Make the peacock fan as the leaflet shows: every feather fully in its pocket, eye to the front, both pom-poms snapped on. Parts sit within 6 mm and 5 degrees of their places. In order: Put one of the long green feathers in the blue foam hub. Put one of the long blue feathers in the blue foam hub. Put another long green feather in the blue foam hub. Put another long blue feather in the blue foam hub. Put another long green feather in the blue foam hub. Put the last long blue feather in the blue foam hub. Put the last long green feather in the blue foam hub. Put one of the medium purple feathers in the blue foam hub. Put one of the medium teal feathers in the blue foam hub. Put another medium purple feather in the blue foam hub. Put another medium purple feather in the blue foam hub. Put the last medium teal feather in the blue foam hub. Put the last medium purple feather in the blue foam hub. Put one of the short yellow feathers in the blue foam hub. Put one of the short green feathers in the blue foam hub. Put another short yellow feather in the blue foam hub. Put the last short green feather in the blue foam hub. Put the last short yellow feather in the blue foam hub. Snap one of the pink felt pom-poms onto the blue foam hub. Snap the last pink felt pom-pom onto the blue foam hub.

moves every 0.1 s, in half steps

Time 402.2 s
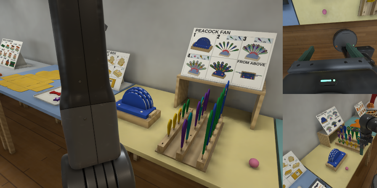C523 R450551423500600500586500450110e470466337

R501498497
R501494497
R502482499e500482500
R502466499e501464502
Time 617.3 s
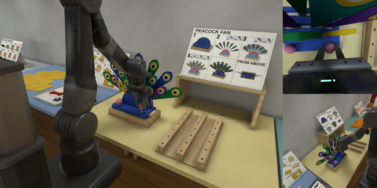C523 R502614470513597521585500448034e451487414

R497526499
R501518502
R503510503
R504506505
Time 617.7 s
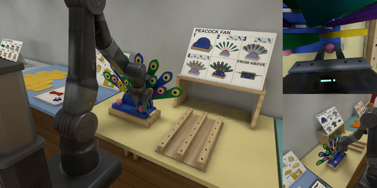C523 R503617470513597521585500448034e453488418

R503506503
R501514502
R501520502
R501522502
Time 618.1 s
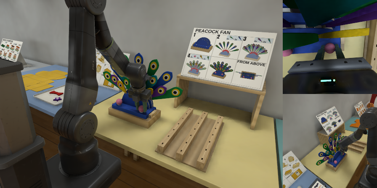C523 R503618470513597521585500448034e454488419

hold
hold
R501512502
R500504500
R500498500
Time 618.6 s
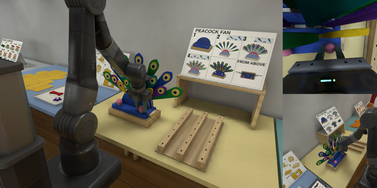C523 R503618470513597521585500448034e454489418

R501494502
hold
hold
R500496500
R500500500500500500512
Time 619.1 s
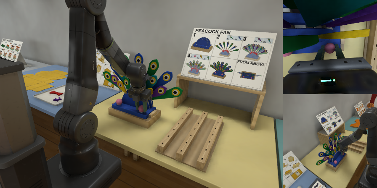C523 R503618470512597520585500448034e454489419

hold
hold
hold
R499496498
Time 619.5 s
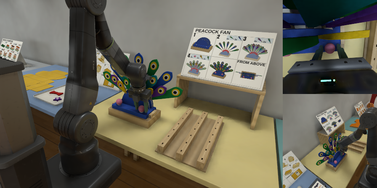C523 R503618470512597520585500448046e454489419

R496478495
R495456489
R496438472
R498426454500500500514
